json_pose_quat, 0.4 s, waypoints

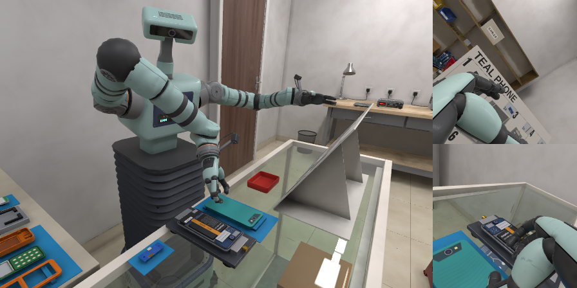R 545 -155 56, 47 14 -87, 45 -89 10, 26, tips 13 13 91, 13 66 92, 6 36 62. L 567 298 277, 40 -90 17, -92 -37 16, 81, tips 13 10 103, 18 -89 104, 3 -89 105. Base. Camera 889 -545 393, -65 68 -34, 71 70 2
{"right": {"position": [0.545, -0.155, 0.056], "rotation": [0.013, -0.938, -0.237, -0.253], "gripper": 0.026, "thumb": [0.013, 0.013, 0.091], "index": [0.013, 0.066, 0.092], "middle": [0.006, 0.036, 0.062]}, "left": {"position": [0.567, 0.298, 0.277], "rotation": [0.470, 0.565, -0.307, 0.605], "gripper": 0.081, "thumb": [0.013, 0.010, 0.103], "index": [0.018, -0.089, 0.104], "middle": [0.003, -0.089, 0.105]}, "base": [0.000, 0.000, 0.000]}

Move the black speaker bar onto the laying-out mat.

{"right": {"position": [0.535, -0.186, 0.056], "rotation": [0.010, -0.881, -0.440, -0.173], "gripper": 0.019, "thumb": [0.014, 0.017, 0.090], "index": [0.014, 0.060, 0.091], "middle": [0.006, 0.036, 0.061]}, "left": {"position": [0.567, 0.299, 0.277]}}
